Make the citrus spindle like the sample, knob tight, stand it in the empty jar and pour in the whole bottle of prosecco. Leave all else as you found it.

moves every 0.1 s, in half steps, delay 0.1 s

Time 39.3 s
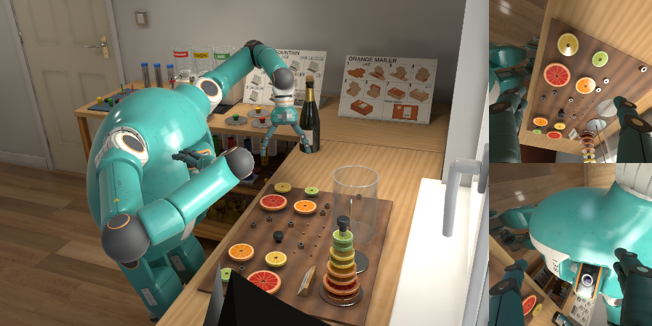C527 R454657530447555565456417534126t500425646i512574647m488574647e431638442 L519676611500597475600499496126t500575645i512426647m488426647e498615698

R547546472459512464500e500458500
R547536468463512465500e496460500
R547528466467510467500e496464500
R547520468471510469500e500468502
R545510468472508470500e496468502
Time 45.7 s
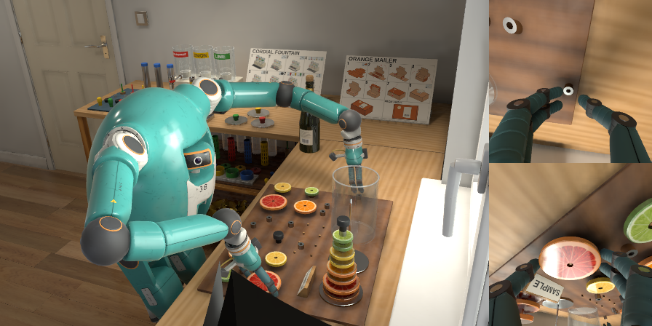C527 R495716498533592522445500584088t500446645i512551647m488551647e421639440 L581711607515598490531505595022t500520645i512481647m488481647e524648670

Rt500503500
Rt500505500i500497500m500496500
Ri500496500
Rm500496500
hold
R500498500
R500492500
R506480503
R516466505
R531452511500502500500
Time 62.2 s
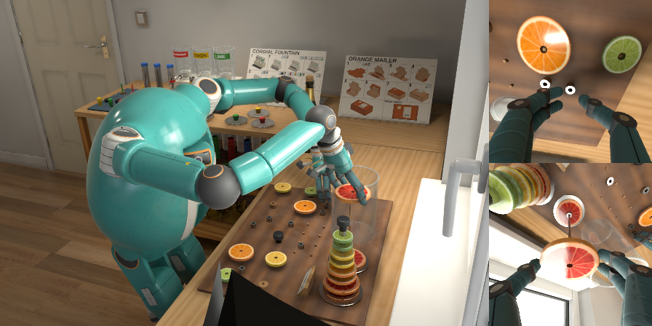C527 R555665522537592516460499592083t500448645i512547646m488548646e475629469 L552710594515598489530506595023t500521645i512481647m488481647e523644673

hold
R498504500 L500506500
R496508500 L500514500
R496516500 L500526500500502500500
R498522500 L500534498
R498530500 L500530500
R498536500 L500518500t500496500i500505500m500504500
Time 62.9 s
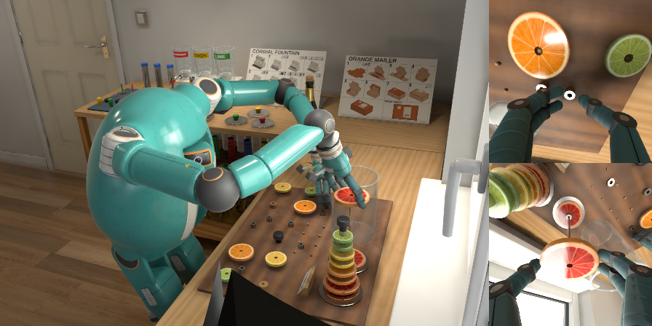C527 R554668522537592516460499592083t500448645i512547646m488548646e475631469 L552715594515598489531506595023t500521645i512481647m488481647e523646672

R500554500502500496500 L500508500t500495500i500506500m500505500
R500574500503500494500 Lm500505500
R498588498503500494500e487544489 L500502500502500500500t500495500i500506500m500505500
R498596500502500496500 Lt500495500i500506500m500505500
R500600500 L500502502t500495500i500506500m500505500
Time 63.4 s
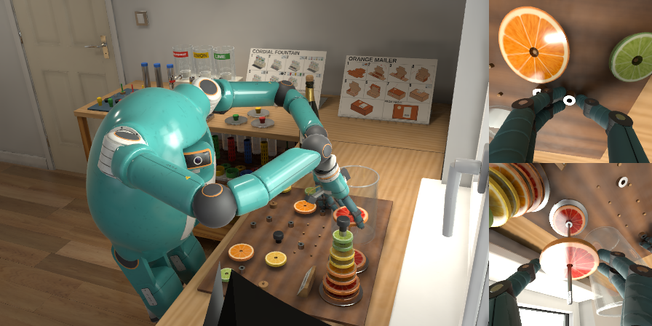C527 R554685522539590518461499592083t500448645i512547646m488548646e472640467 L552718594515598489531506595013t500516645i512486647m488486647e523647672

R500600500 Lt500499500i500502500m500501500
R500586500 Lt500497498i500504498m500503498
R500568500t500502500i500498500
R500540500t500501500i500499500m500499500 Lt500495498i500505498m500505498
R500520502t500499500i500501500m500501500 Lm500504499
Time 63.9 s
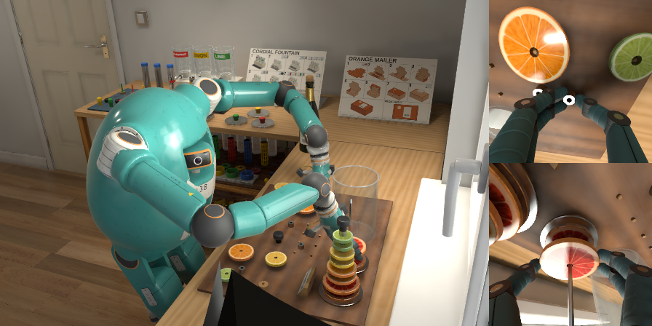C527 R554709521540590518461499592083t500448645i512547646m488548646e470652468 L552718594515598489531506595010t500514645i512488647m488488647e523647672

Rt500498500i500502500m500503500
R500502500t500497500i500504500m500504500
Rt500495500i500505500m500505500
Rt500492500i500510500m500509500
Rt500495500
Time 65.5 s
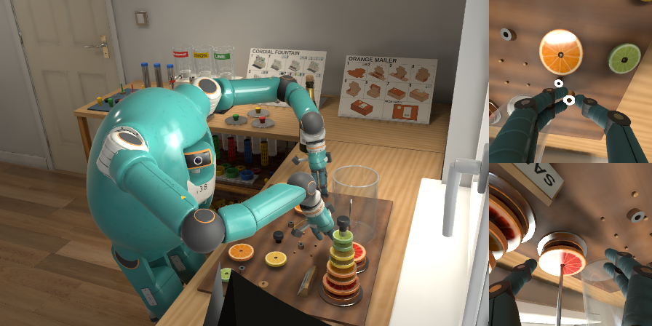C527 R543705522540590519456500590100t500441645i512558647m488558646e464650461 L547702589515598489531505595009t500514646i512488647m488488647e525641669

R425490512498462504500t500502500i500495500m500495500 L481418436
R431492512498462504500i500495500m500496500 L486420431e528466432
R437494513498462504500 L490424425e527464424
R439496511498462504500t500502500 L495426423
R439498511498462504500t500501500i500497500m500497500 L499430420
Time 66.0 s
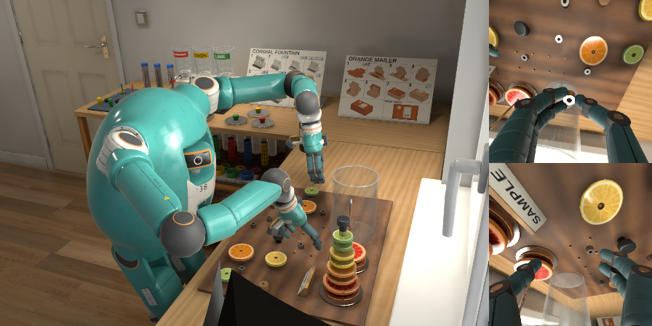C527 R523702526530591528429501571086t500447645i512551646m488550646e455647454 L542679571515598490531505595009t500514646i512488647m488488647e533633652

R439498509498462502500t500499500i500499500m500499500 L505434416498500500500
R437500511498462502500t500501500 L511442413
R435500510498462504500i500501500 L518446409
R433502510498462504500 L524454408
R429506510498462504500e481490488 L532464406
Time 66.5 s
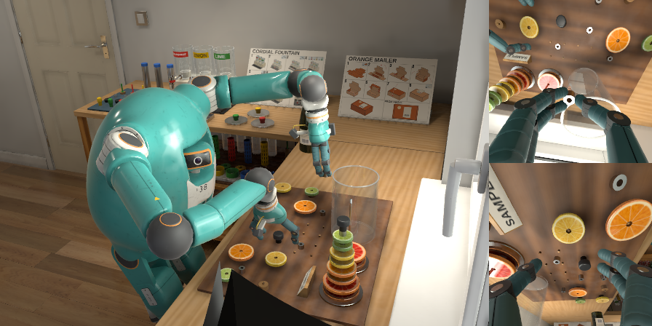C527 R506702529517592534409501541083t500448645i512549646m488549646e450645450 L543662548515598489531506595009t500514646i512488647m488488647e535624627

R421512511498462502500e479492488 L540478407
R421514509498468502500 L542492413
R429524508500482502500 L538510431
R447526506 L530516452
R469520505 L518516475
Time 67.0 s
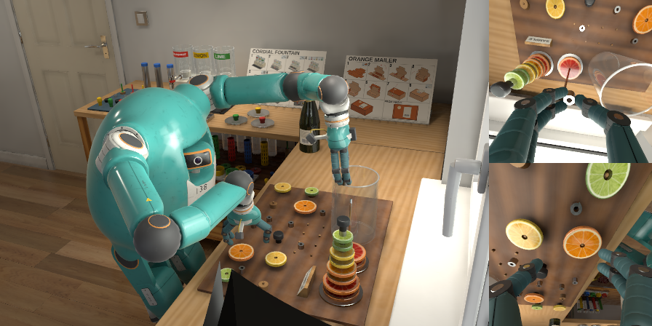C527 R485706532505593536401501513083t500449645i512549646m488549646e444645447 L553658525514598490531505595009t500514646i512488647m488488647e529620602

R488510503 L509510491
R498504502
L500504500
hold
hold
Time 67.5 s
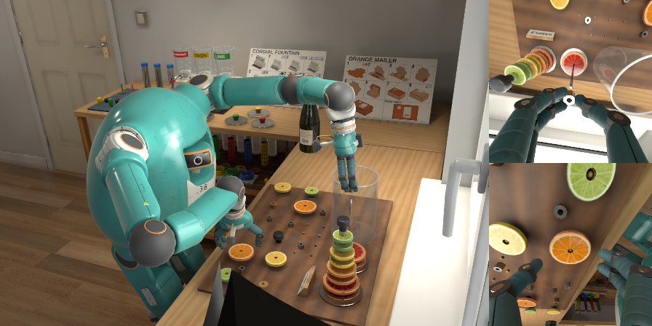C527 R481709532505593536401500513083t500449645i512549646m488549646e442646446 L555660521515598489531506595009t500514646i512488647m488488647e527620598

hold
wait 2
R500506500500498500500 L500504500
R500514500 L502510500
R500526500 L502520500
R502534500 L502528500
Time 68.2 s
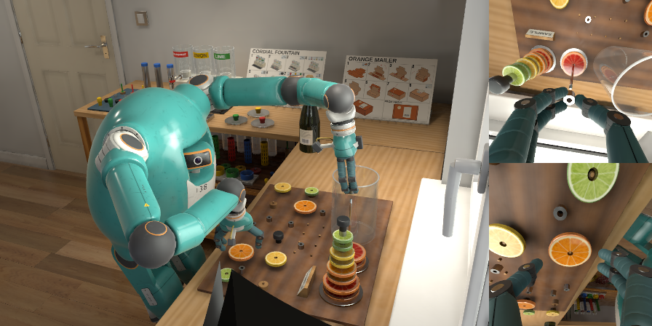C527 R481711532505593536401500512083t500449645i512549646m488549646e442647447 L555662521515598489531506595009t500514646i512488647m488488647e528621598

R500530500 L500526500
R500518498t500504500i500495500m500495500 L500520500
R500508498t500505500m500494500 L500522500498498498500t500495498i500503499
R500502500i500495500 L498530500496498496500
Rt500503500i500495500m500495500 L498548502495498492500e510524523
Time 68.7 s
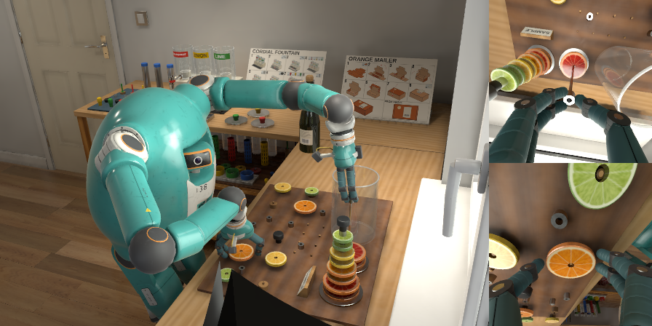C527 R481716532505593536401500512076t500452645i512546646m488545646e441651447 L555669521516598488530506595009t500514645i512488647m488488647e528625599

Rt500502500i500495500m500495500 L500568502493498489500e512534529
Rt500502500i500495500m500495500 L500584502491498489500
Rt500503500i500495500m500495500 L498592502493500491500
Rt500499500i500495500m500501500 L500596502496500496500
Rt500501500i500499500m500499500 L500596500
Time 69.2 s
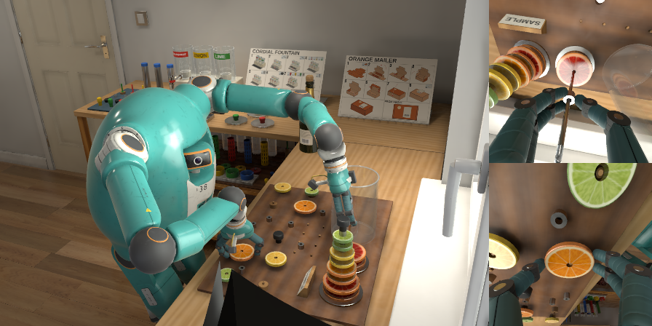C527 R481716532505593536401500512069t500454645i512540646m488541646e441651447 L555689522524595482530510595009t500514645i512488647m488488647e531636606

R500500500500498502500t500504500i500498500m500497500 L500584500
L500564500t500496499i500502500m500503499
R500500500500500500500i500497500 L500540500t500499500i500501500m500501500
Rm500497500 L500520500t500501500i500499500m500499500
Lt500502500i500498500m500498500
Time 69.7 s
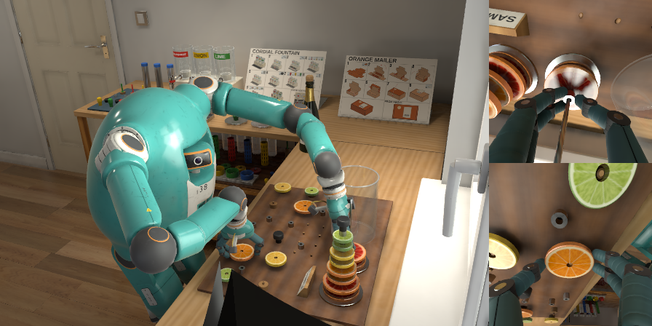C527 R481716532504593536401500512068t500455645i512540647m488541646e441651447 L555707521524595482530510595010t500514646i512487647m488487647e529647606

L500502500t500503500i500496500m500496500
Lt500504500i500495500m500495500
Lt500505500i500494500m500494500
Lt500503500
hold
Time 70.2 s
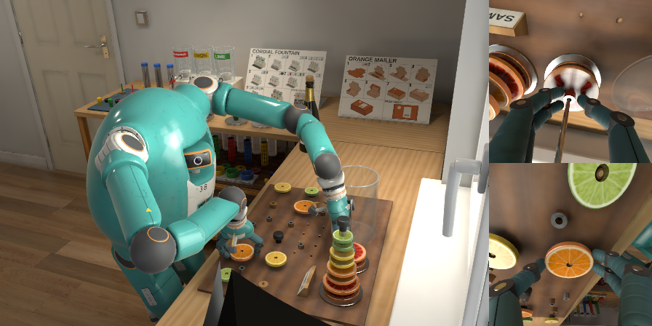C527 R481716532504593536401500512067t500455645i512539647m488540647e441651447 L555707521524595482530510595021t500520646i512482647m488482647e529647606

R500496500 L500498500
R502488500 L498494500i500500499
R508472499 L490486499
R516454497 L476478500
R539442495500508500500e520460502 L453474508e507482515
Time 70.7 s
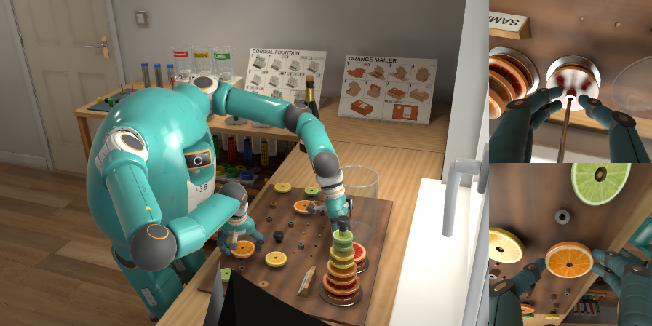C527 R482712532504593536401500512067t500456645i512539647m488540647e442649447 L554705521524595482530510595023t500520646i512481647m488480647e530647606

R561436493500516500500 L434474522m500501499
R571440490500526500500 L428480548502500504500
R571446490500532500500 L431490574505500506500
R567450492500536500500 L442496589505502506500
R563454493500536500500 L451504598505502508500
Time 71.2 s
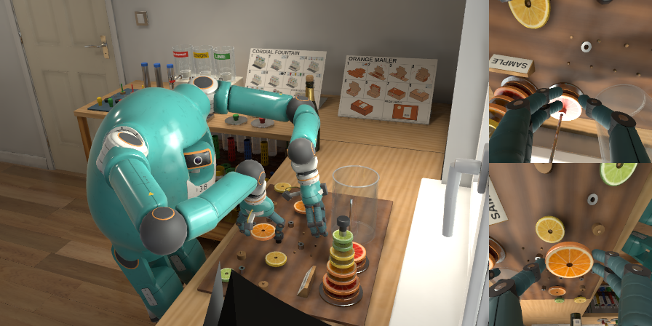C527 R499696529511593534405500532067t500456645i512539647m488540647e448641448 L537700534522596484530509595023t500520646i512480646m488481646e533644616

R559456493500536500500 L457510601505500508500
R555456493500536500500 L461516601507500509500
R551454494500538498500 L462522597505502506500
R549454494500538498500 L460528589503502506500e492502576
R551452494500536500500 L462532569504500504500e491506557
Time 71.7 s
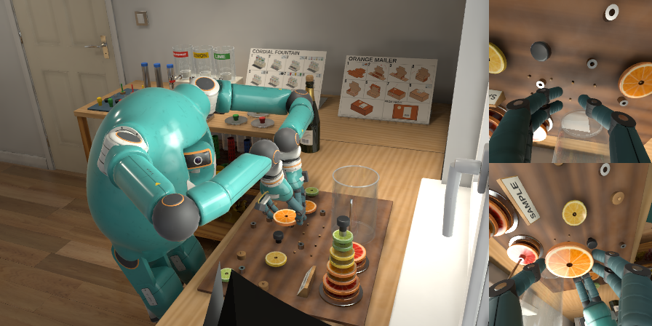C527 R514684527522593529422499563067t500456645i512539647m488540647e454635452 L525704561516598488531507595023t500520646i512480646m488481646e533646639

R553452492498536500500 L468532547
R555454493498536500500 L480524526
R559456493500536500500 L491514511
R569460492500536498500e536472529
R577462491500536498500e539472535
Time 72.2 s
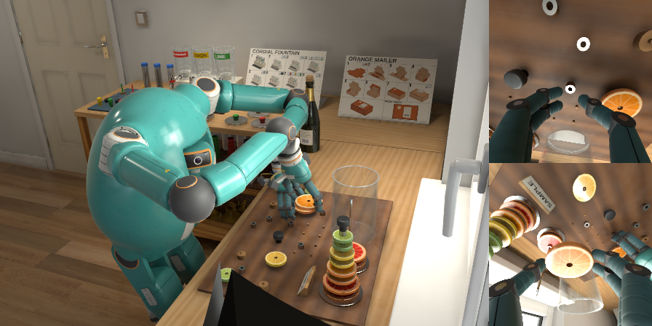C527 R530671525530593520447499585067t500456645i512539647m488540647e463628457 L520710570515598489531506595023t500520646i512480646m488481646e532648649

R585468489500530500500e543480542
R589474490500522500500
R577488491 L500502500
R559496491
R537502493
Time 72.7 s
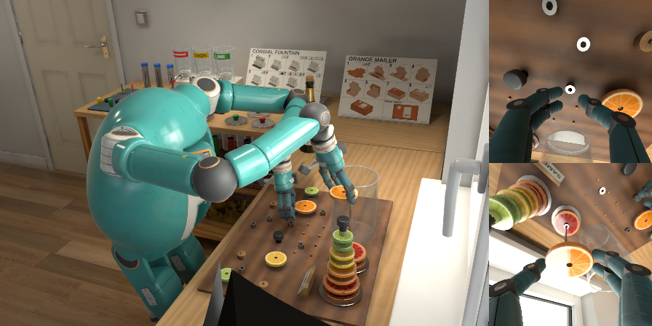C527 R551665522533593514465498594067t500456645i512539647m488540647e474624468 L520710570515598489531506595023t500520646i512480646m488481646e532648648

R518502498
hold
hold
hold
hold
hold
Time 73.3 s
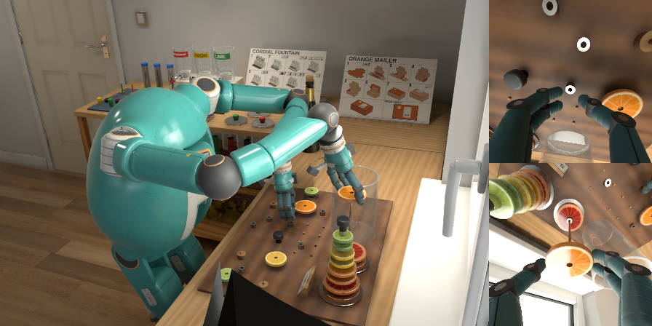C527 R555665522534593514465499594067t500456645i512539647m488540647e476624471 L520710570515598489531506595023t500520646i512480646m488481646e532648648

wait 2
R500504500 L500506500
R500508502 L500512500
R500514504 L498526500
R500518502 L498536500
R500526502 L498530500
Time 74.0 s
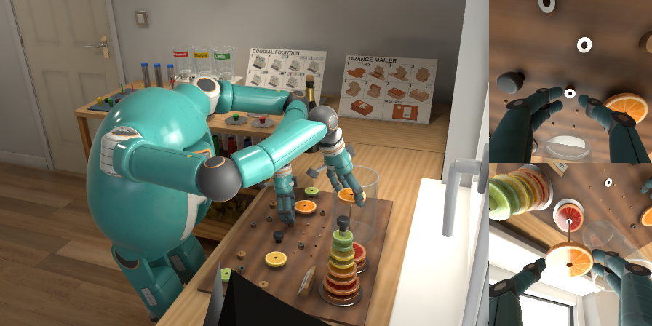C527 R555667522534593513465499594067t500456645i512539647m488540647e476625471 L519714570515598489531506595023t500520646i512480646m488481646e531650648

R500532500502500498500 L500516500t500495499i500504500m500503500
R498546500503502494500 L500508500t500494499m500504500
R498562498503502490500 Li500504500
R498578500503500490500 Lt500496500i500505500m500504500
R500586500503500490500 Lt500496500m500504500
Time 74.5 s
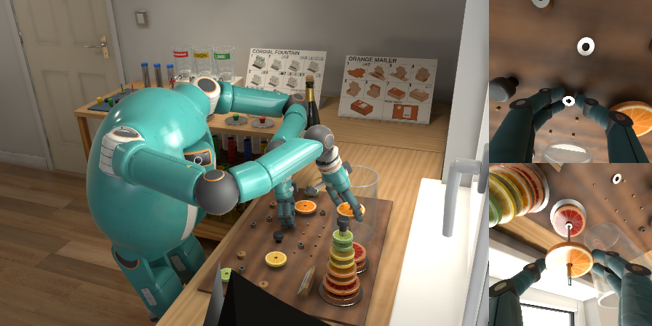C527 R555680522538591515466499594067t500456645i512539647m488540647e474631468 L519718570515598489531506595014t500515645i512484646m488484646e531653648

R500590500503500494500 Li500505500m500504500
R500590500 Lt500501500i500505500m500499500
R500576500 Lt500499500i500501500m500501500
R500556500 Lt500496499i500502499m500503499
R500534500t500501500i500499500m500499500 Li500501499
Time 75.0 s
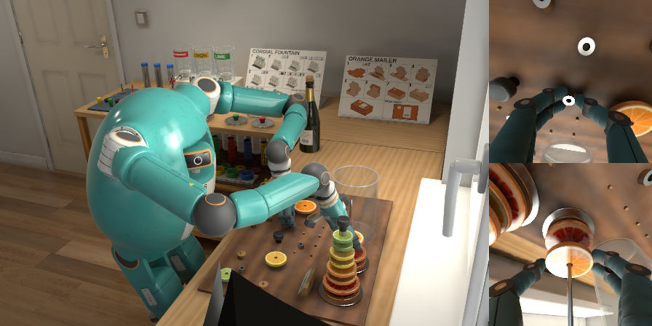C527 R555702522541590516466499594067t500456645i512539647m488540647e472645467 L519718570515598489531506595011t500515646i512487647m488485647e531653648

R500518500t500499500i500501500m500501500
R500506500t500498500i500502500m500502500 Li500502499
Rt500496500i500504500m500504500 Lm500504499
Rt500495500i500505500m500505500
Rt500494500i500509500m500508500
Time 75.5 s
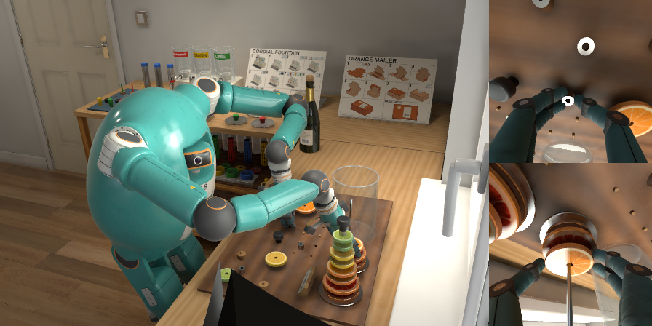C527 R555706522541590516466499594072t500453646i512542647m488542647e472647468 L519718570515598489531506595010t500513646i512487646m488486647e531653648

Rt500497500m500507500
hold
hold
R500496500 L500496500
R498494500 L500490500
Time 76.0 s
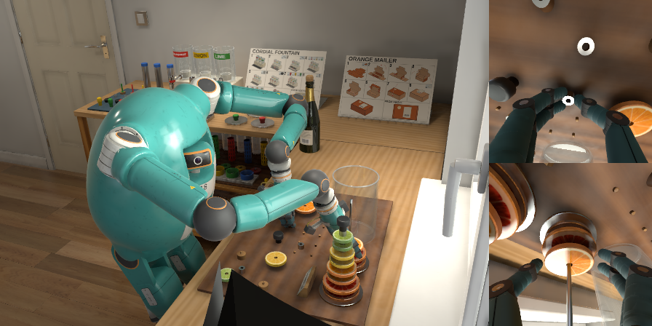C527 R555706522541590516466499594083t500449646i512549647m488550647e472647468 L519718570515598489531506595010t500513646i512487646m488486647e531653648

R490486497e495486492 L504472496
R478480496e489482483 L507456491
R454478496e476482472 L518438477
R428484498500498504500t500506500i500496500m500496500 L529430462
R412488498497494506500t500514500i500488500m500488500 L538424449
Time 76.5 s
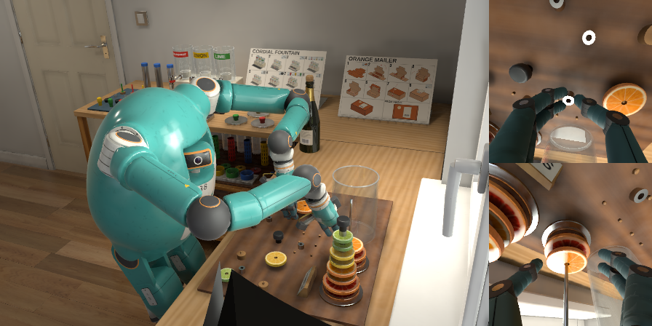C527 R548701522541590516466499594083t500449646i512549647m488550647e469644464 L522706567515598489531506595010t500513646i512487646m488486647e532648646

R400498499497490512500 L541428443
R396502497497488514500i500488500m500488500 L543426443
R396504493497486516500t500507500i500488500m500488500 L543424445
R397508489496486518500t500511500i500488500m500488500e461482469 L541424445
R397508489494486518500t500512500i500488500m500488500e460480473 L541422445500500500500
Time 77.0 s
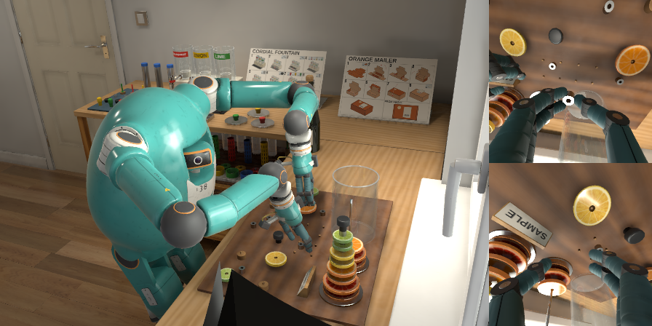C527 R520701521530594516457498590053t500464646i512534647m488534647e457641454 L533686552515598489531506595010t500513646i512487646m488486647e535637634

R397510487494486518500t500512500i500488500m500488500e458486474 L541422447
R397512485497486516500t500502500i500498500m500498500e454488474 L541420447
R399520483497488516500t500504499i500496499m500496499e454494476 L541430445
R407520486497490512500t500502500i500499500m500499500e454496480 L545430442
R425524490t500505499i500496499m500496499 L550440436
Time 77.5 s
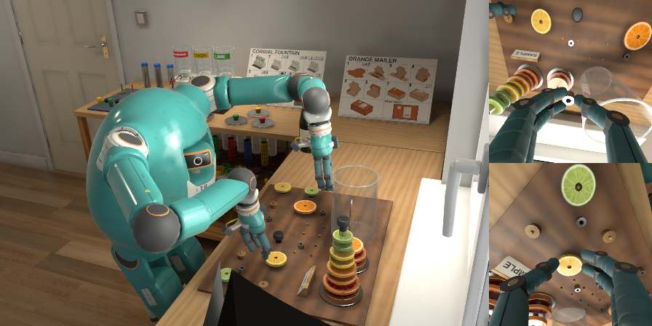C527 R492705517514598515447495585031t500475645i512523646m488524646e445638447 L544665537514598490531506595010t500513646i512487646m488486647e534625618

R444530495500498504500 L550464436
R470524497t500501500i500499500m500499500 L543488445
R490512499t500502500i500498500m500498500 L534504457
Rt500501501m500498501 L522510476
Rt500502500i500499500m500499500 L511508489
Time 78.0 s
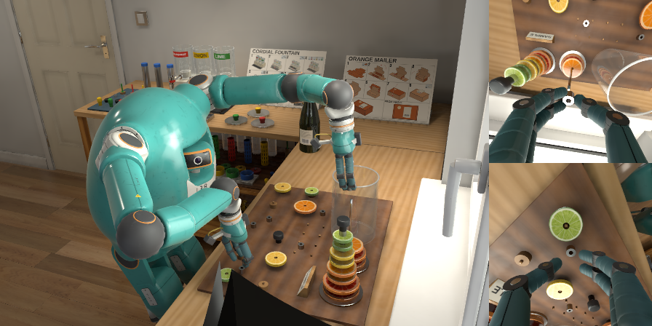C527 R482710516512598515445494584024t500479645i512520646m488520646e438639444 L555659522514598490531505595010t500513646i512487646m488486647e528619600

R500500500t500501500m500499500
hold
hold
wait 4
L500504500
L500510500
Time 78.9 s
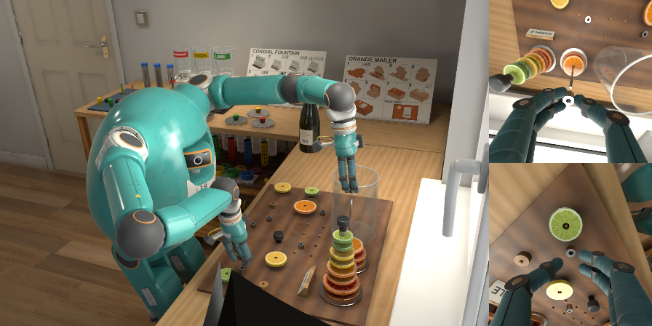C527 R482710516512598515445494584022t500480645i512519646m488519646e437639444 L555660521515598489531506595010t500513646i512487646m488486647e527619598

L500520502
L498526502
L500526502
L500520500
L500518500
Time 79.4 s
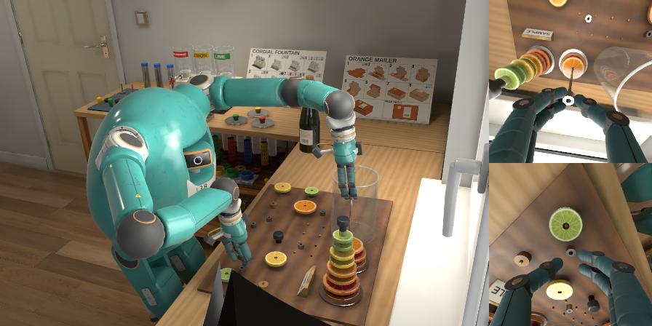C527 R482710516512598515445494584022t500480645i512519646m488519646e437639444 L555666522515598489531506595010t500513646i512487646m488486647e528623599

L498524500498500498500
L498540502494500496500e510518519
L500556502493498491500
L500572502491498489500
L498580502491500489500
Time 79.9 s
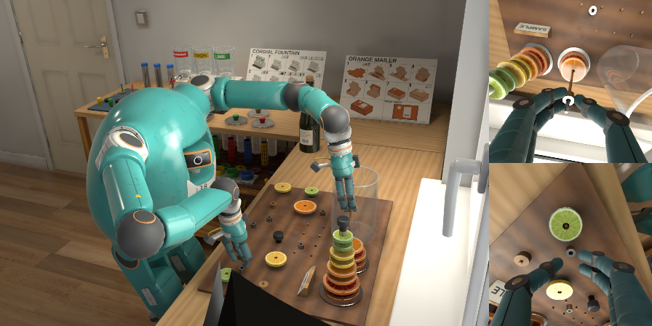C527 R482710516512598515445494584022t500480645i512519646m488519646e437639444 L555677522520597486530508595010t500513646i512487646m488486647e530627603

L498586502495500494500
L498586500
L498576500
L500556500i500501500m500503499
L500532500t500499500i500501500m500501500
